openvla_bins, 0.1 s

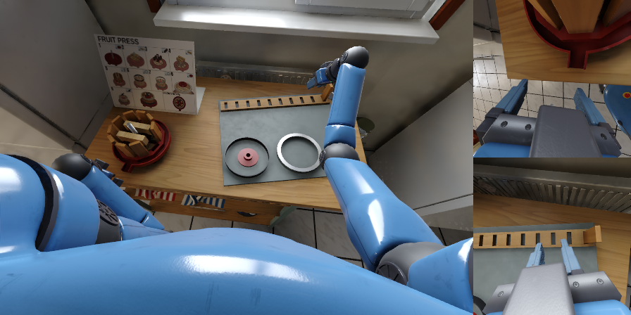R 335 -315 786, -13 -6 99, 97 -21 11, 36. L -476 71 664, -30 20 93, 87 46 18, 94. Base. Camera 686, 0 -48 -88

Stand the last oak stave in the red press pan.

145 123 132 126 132 135 97 128 128 128 128 128 128 255 128 128 128
